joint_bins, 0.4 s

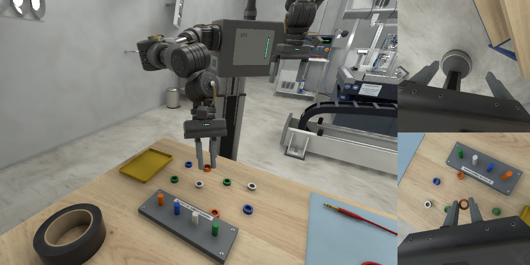R joints 78 46 -77 76 -66 -23 116, 691 -402 84, 47 -2 -88, -6 -100 -1, 24. L joints 137 -9 -126 100 -39 39 -159, 456 -26 257, 0 0 -100, 0 -100 0, 110. Torso joints 752. Camera 1084 -534 390, -86 23 -45, 25 97 3

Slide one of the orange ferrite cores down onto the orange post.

134 122 125 60 141 141 104 34 128 128 128 128 128 128 128 255 128
